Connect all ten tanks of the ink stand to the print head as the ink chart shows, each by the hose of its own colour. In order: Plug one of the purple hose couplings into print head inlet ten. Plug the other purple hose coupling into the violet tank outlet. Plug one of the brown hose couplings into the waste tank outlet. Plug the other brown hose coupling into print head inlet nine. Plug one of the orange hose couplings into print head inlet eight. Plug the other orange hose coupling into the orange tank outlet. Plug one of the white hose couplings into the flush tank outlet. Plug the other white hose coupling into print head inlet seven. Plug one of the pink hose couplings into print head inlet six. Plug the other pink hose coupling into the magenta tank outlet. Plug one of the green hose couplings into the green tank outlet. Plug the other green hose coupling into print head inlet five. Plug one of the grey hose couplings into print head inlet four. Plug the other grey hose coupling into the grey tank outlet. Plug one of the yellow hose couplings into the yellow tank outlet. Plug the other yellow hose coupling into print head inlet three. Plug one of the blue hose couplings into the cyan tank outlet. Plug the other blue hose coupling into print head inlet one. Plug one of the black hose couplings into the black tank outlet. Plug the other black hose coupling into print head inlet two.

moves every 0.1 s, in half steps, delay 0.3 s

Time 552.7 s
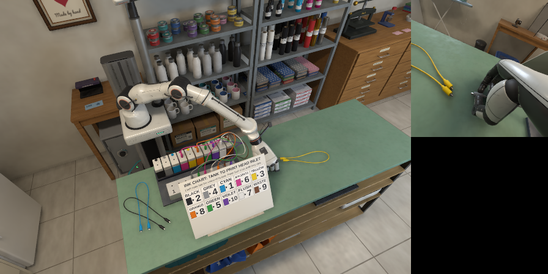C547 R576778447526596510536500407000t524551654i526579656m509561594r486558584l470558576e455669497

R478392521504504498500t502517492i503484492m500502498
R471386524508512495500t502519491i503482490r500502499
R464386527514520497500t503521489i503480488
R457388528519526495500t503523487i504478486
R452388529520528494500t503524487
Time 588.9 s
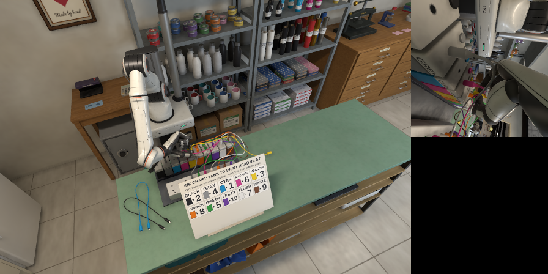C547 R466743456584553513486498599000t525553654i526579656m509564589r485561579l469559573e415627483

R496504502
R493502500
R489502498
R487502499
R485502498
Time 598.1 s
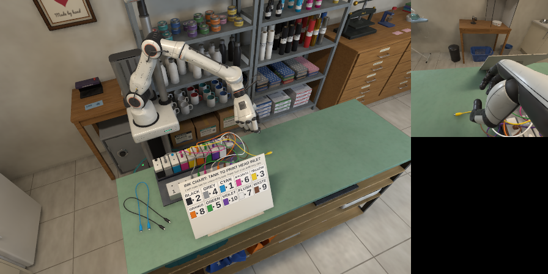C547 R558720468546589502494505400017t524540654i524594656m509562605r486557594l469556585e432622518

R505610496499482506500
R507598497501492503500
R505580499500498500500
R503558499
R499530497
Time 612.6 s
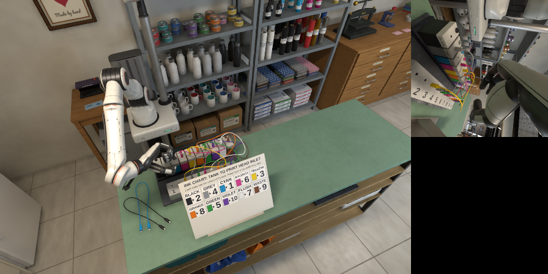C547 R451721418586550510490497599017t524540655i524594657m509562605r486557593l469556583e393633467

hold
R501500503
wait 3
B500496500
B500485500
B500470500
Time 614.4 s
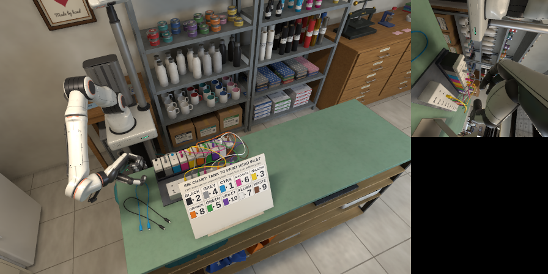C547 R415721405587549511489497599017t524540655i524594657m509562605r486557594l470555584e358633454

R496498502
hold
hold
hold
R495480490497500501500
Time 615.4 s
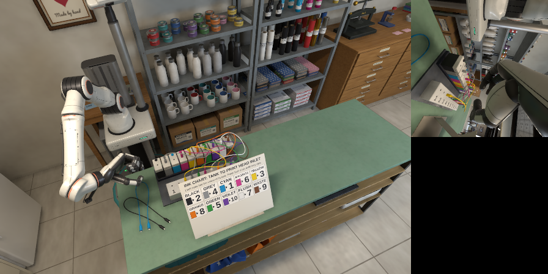C547 R414718402586550510489499599017t524540655i524594657m509562605r486557594l470555584e356632454

R489478468461480530500
R489486468462482531500
R491494469463480534500
R490502470465480535500
R494514475466478536500
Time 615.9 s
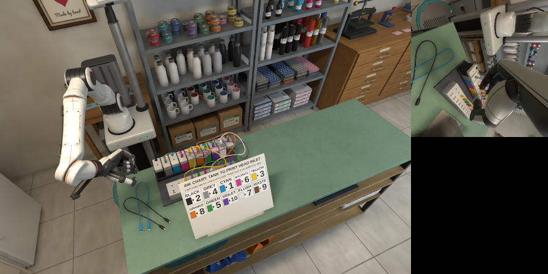C547 R410711393570571503468528591017t524540655i524594657m509562605r486557594l470555584e360627462

R495526481468476537500
R498532487471474536500
R501536491471472536500
R502538497474470535500
R503540502475468534500
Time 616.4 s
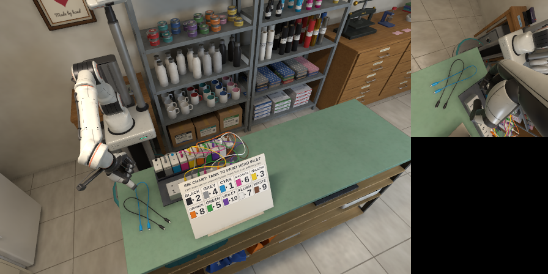C547 R407715385546588490440539570017t524540655i524594657m509562605r486557594l470555584e366624468

R503540502476466532500
R502542504477462530500
R501546506478460529500
R501550506479460530500
R501552506482460526500
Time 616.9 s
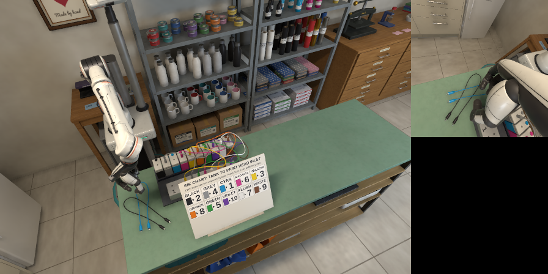C547 R406725382523595477413530539017t524540655i524594657m509562605r486557594l470555584e373622474

R502558504483456524500
R499568502485454521500
R500578500490454517500
R501588498495466511500
R501586494499482506500
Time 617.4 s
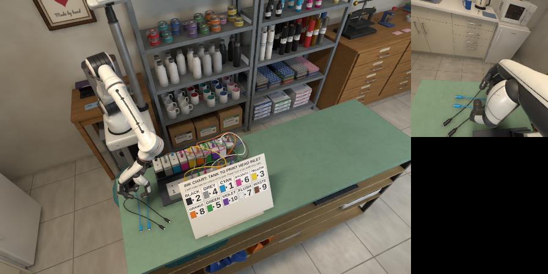C547 R406739382511594466401510497017t524540655i524594657m509562605r486557594l470555584e378622478

R500576493
R498558492
R497532498
hold
hold
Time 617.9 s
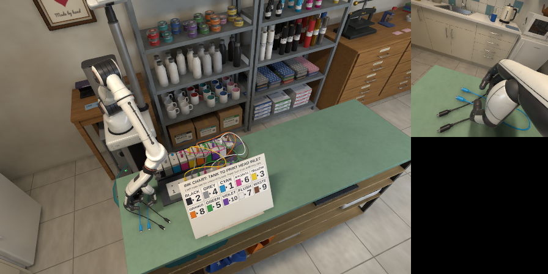C547 R407760379511593465404500471017t524540655i524594657m509562605r486557594l470555584e385628472

hold
R497500501
hold
hold
R496498500
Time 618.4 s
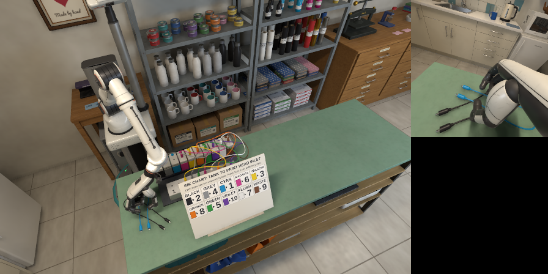C547 R407764379511593464404500472017t524540655i524594657m509562605r486557594l470555584e386630470

hold
hold
hold
R505514480499496506500t500505500i500494500
R511530460498494511500
R513540452500496512500
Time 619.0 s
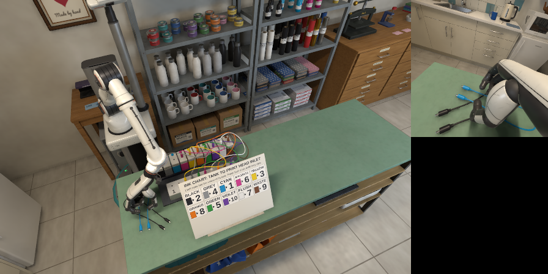C547 R407765379511593465404500472017t524540655i524594657m509562605r486557594l470555584e386630470

R511542455499496509500t500502500
R508540468499496506500
R504536482498496503500t500497499i500498499
R501524494t500502498i501493497m500500498r500500497l500500498
R498514499t500500499i500498499m500501500r500499500l500500501
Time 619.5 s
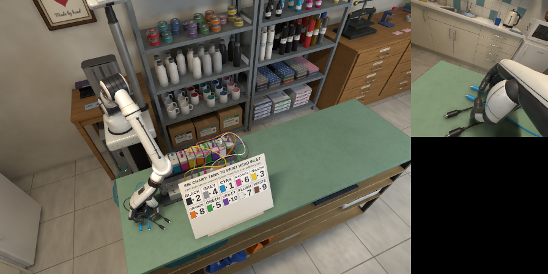C547 R409773369505594465405493468009t524545655i525589657m509561605r486557594l470555584e392640461

Rt501505499i501496498m500500498r500500498l500500499
R499500502t500500501i500502501m500500502r500500501l500500501
hold
hold
Rr500500501l501500501
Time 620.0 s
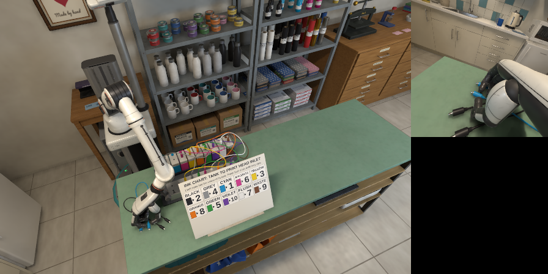C547 R410779366504593465406491467007t524546653i525586656m509562604r486557593l470555584e395645458

Ri499501500
hold
Rt500505500i500496500
R497500501
R497502501
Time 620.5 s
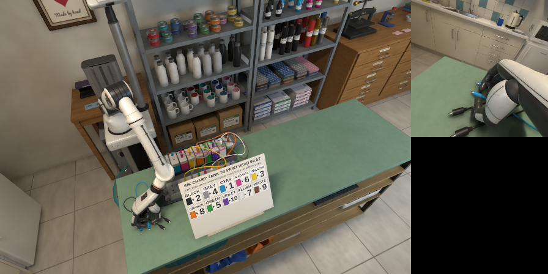C547 R410779367504593464406491467007t524546654i525587656m509561605r486557594l470555585e395645458

Rt500503500i501495500
hold
Rt500502500i501495500
Rt500503500i500496500
Rt500502499i500497499m500501500r500500499l500500499
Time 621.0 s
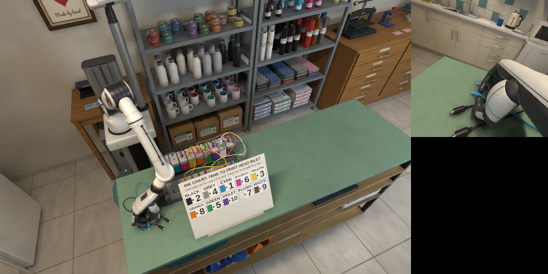C547 R410779366503593464406491467001t525551654i526584656m509561605r486557594l470555585e395645458

Rt501512494i502488494m500500496r500501496l500501497
Rt503521488i504480487m500499495r500500496l501500496
Rt503525487i504477486m500500495r500500496l501501496
Rt503525486i504477486m500500495r500500496l501501496
Rm500500495r500500496
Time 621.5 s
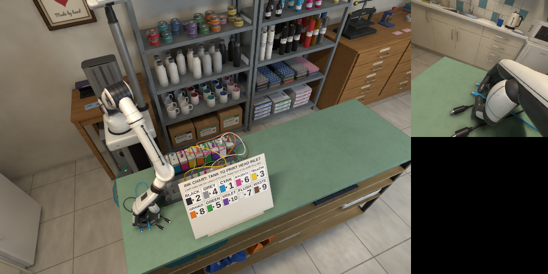C547 R410779366503593464406491467000t524551655i526580657m509562604r486557593l470556584e395645458

Rm500500496r500501496l501501497
Rm500500496r500501496l500501497
Ri504477486m500500496r500501496l500501497
Rm500500496r500501496l500501497
R501502503t503523487i503479487m500500498r500500498l500500499
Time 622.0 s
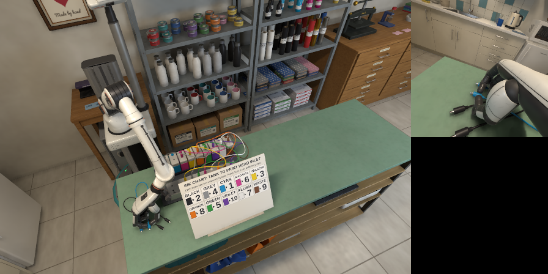C547 R410779366504593464406491467000t524552655i527579657m509561596r486557586l470557578e395645458

R506502506t502512493i502490494m500500503r500499503l501499502
R512500507t501499498i500503498m500500511r500499506l501498508
R514500508t500494500i498508500m500500512l501497508
R509502505t500493500i498509500m500501510r500500503l500499503
R503502502m500500503r500500503l500500503
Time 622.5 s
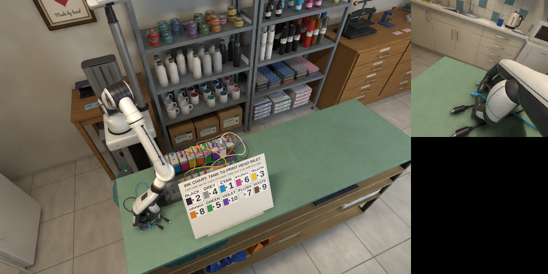C547 R411779367504593464406491467000t524552655i527580657m509561592r486558583l470558575e395645458

R500504500t500496500i499502500m500501502l500500502
Ri500499500r499500503
Rr499500503l500500502
Rt500497501r500500503
hold
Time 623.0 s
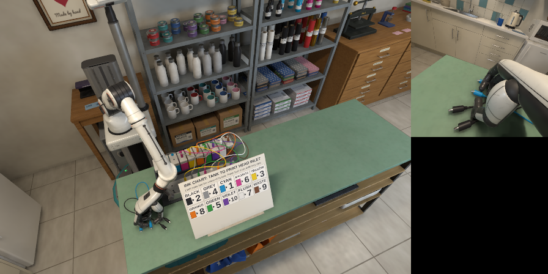C547 R413780368504593464406491467007t524546654i525589656m509561605r486557590l470556583e397646458

Rt500498502
hold
R499502502t500504501i501495500
hold
Rt500504500
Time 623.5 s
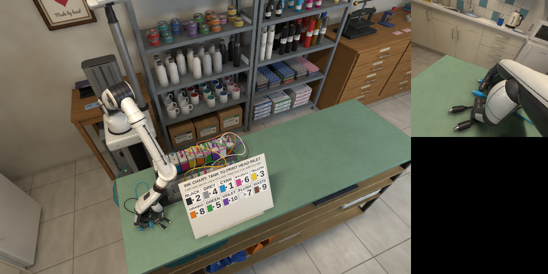C547 R413780368504593464406491467008t525546654i525588656m509562605r486557593l470556585e397646458

Ri500495500
Rt499503500i500495500
Ri500501500
Rt499499501i500499500
R494502501t501508497i502491496m500500498r500500498l501500498
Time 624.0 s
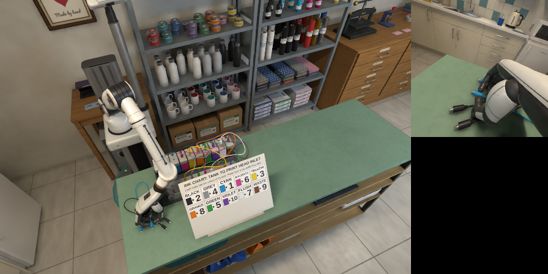C547 R414780368504593464406491467002t525549654i526583657m509562606r486557593l470556585e397646458

Rt502516492i503482491m500499495r500500496l501500496
Rt503524488i505477486
Rm500500495r500500496l501501496
Rm500500495r500500496l501501496
Ri505478486r500500496
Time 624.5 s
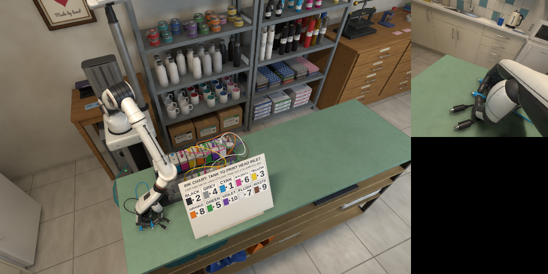C547 R414780368504593464406491467000t525551654i526578656m509562603r486557592l470556583e397646458

Rt503524487m500500496r499501496l500501497
Rm500500496r499501496l500501497
hold
Rt502524487i505478486m500500496r500501496l500501497
hold
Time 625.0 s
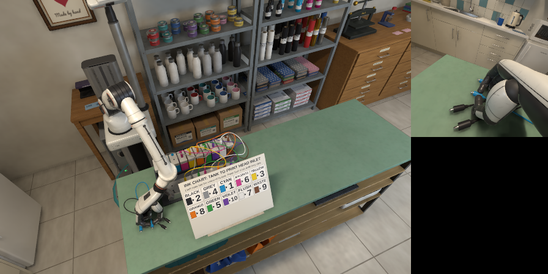C547 R413780368504593464406491467000t525551654i526578656m509562596r486557585l470557578e397646458

Rm500501497r500502498l500501497
R495496504
R491486506m500502498r499502499l500501499
R489476510
R489464514t502521489i504480488m500501498r499502498l500501499
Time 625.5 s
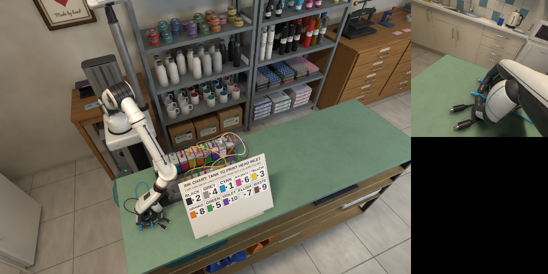C547 R413780368504593464406491467000t525551655i526578656m510562591r486559580l469559573e397646458

R488456519t501516492i503484491m500501497r500502498l500501498
R486448522t501513494i503487494r500502498
R484440526t501515493i503485492m499500500
R484434530t501518491i503483490l501499501
R483432532t502520489i502481488r500500501
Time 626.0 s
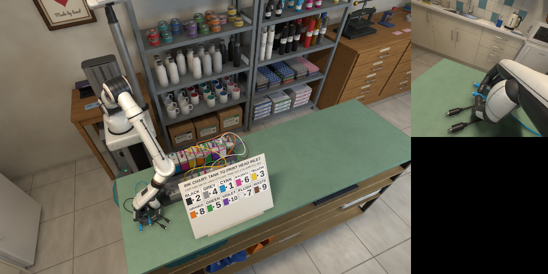C547 R411773371504593464406491467000t525552655i526578657m510564588r485561579l468560571e394640462

R483430532503502499500t503523487i501479486m500500501
R483430532505508496500t503525486i501477484
R483428532510516487500
R481428531514524481500
R480428528516528477500i504477484
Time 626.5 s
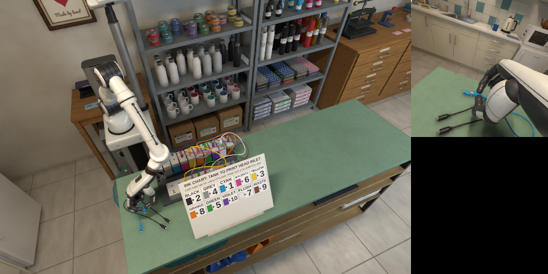C547 R407756378504593465406492467000t524552655i527578657m509564588r486562579l469560571e385628473

R480428528519530477500
R480428528521532473500
R480428525522534471500
R481426523524538468500
R481428523525538466500
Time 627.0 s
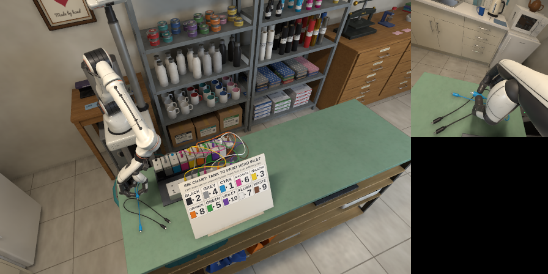C547 R404737387514595474401511488000t524551655i527578657m509564588r486562579l469560572e374618483

R482430522525538466500
R483430520524538465500
R484434518523538467500
R484436518524538468500
R485436517525538466500
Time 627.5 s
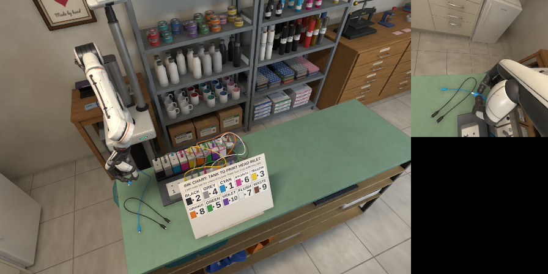C547 R400717394534593485411537526000t524551655i526578657m509564588r486562579l469560572e364615488

R486436515524538465500
R486436515524538465500
R487438513524538465500
R490436513524538465500t505525486
R490436513524538465500
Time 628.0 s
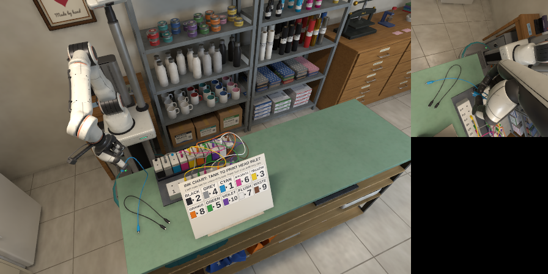C547 R398699399556582486441551563000t524551655i526578657m509564588r486562579l469560572e357613489

R491434511524538465500
R492432509524538465500
R493432507523538467500
R494430506523538467500
R497426505523538467500
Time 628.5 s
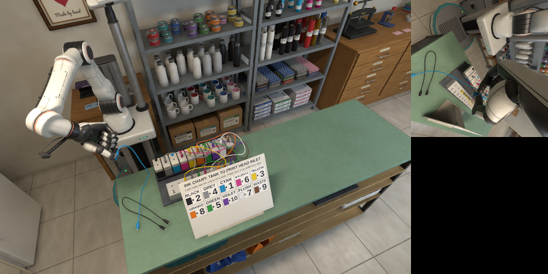C547 R396681402573565478485546588000t524551655i526578657m509564588r486562579l469560572e352612492

R498424503521536466500
R499424502520534468500
R501424498518532471500
R502424497516530474500
R503426495512524477500
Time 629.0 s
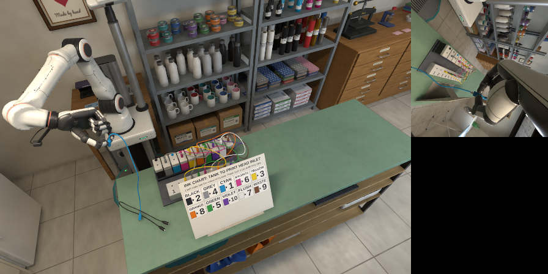C547 R396661402579549463529524593000t524551655i526578657m509564588r486562579l469560572e349611498

R502430492510520480500
R502436492506514487500
R504442493
R502452492
R501462494t505521489i504480487
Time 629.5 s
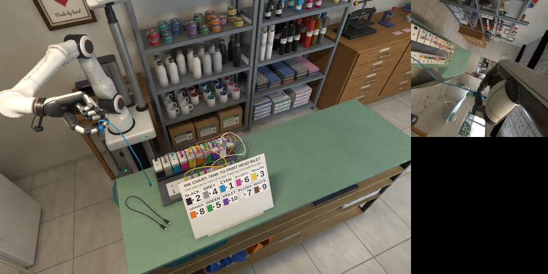C547 R396641400577539450554502584000t524551655i526578658m509564588r486562579l469560572e349610505

R500474496t504517491i503483490
R500488500t503513494i502488493m500500499r499500499l500501499
Rt503512494i502489493
Rm501500500l501500500
Rm500500501l501499501
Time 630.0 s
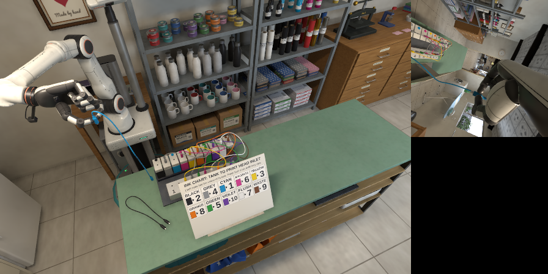C547 R397629398577538448556500583000t525551655i526578657m509564588r486562579l469560572e349610504

hold
hold
R502498501
hold
hold
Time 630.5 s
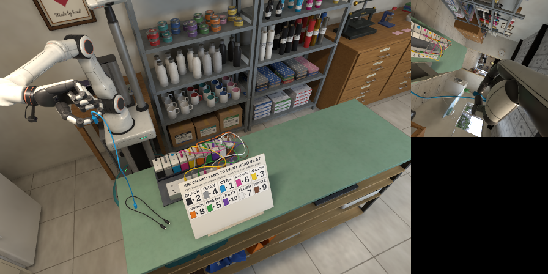C547 R397629398577537448556500583000t525551655i526578657m509564588r485562579l468560571e349610504

hold
hold
hold
hold
hold
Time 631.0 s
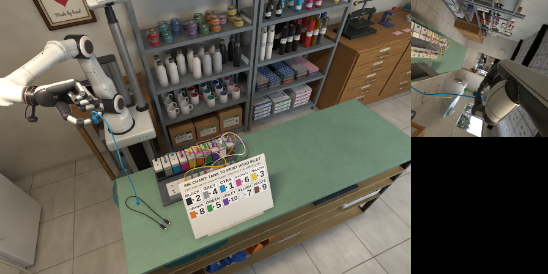C547 R397629398577537448556500583000t525551655i526578657m509564588r485562579l468560572e349610504

hold
hold
hold
hold
hold
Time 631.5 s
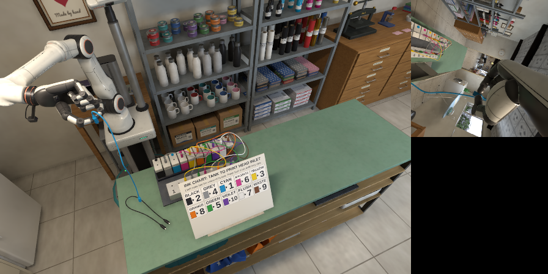C547 R397629398577537448556500583000t525551655i526578657m509564588r485562579l468560572e349610504

hold
hold
hold
hold
hold
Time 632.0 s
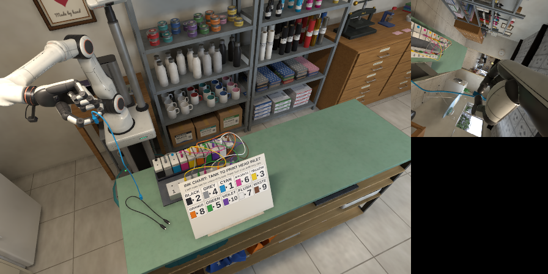C547 R397629398577537448556500583000t525551655i526578657m509564588r485562579l468560572e349610504

hold
hold
hold
hold
hold
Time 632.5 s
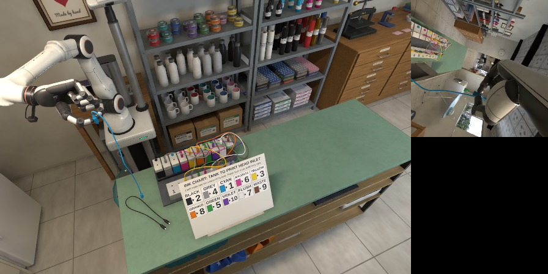C547 R397629398577537448556500583000t525551655i526578657m509564588r485562579l468560572e349610504

hold
hold
hold
hold
hold
